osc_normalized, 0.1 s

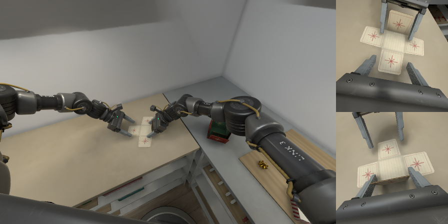R 549 178 817, -10 67 -74, 99 15 0, 87. L 532 286 827, 10 -66 -74, -99 -15 0, 84. Base. Camera 128 11 1425, 68 10 -73, 14 -99 0

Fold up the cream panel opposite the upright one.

[0.000, 0.000, 0.000, 0.000, 0.000, 0.000, -0.58, 0.004, 0.001, -0.021, 0.000, 0.000, 0.000, -0.54, 0.000, 0.000, 0.000]
